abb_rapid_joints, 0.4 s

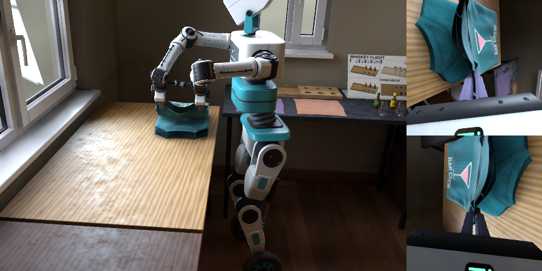R joints 101 -9 -128 64 106 -97 -109, 485 -116 933, -5 -63 -78, 12 77 -63, 7. L joints 94 27 -115 124 81 -26 88, 286 -84 933, -11 -67 -73, -12 -72 68, 7. Torso joints 396. Base. Camera 525 1945 1651, -11 -91 -39, -99 12 2
T_ROB_R: MoveAbsJ [101.5,-8.7,-128.3,63.8,105.5,-97.4,-108.9], vmax, fine, tool0;
T_ROB_R: g_MoveTo 6.9;
T_ROB_L: MoveAbsJ [94.5,27.4,-115.2,124.4,81.4,-25.7,87.7], vmax, fine, tool0;
T_ROB_L: g_MoveTo 7.1;
Set_torso [396.5];
Set_base [0.0,0.0,0.0];

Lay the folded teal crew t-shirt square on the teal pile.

T_ROB_R: MoveAbsJ [96.6,-9.9,-126.8,59.9,102.1,-96.7,-108.4], vmax, fine, tool0;
T_ROB_R: g_MoveTo 5.2;
T_ROB_L: MoveAbsJ [92.1,28.1,-118.4,123.1,78.2,-24.0,86.4], vmax, fine, tool0;
T_ROB_L: g_MoveTo 6.3;
Set_base [-0.1,0.0,0.0];
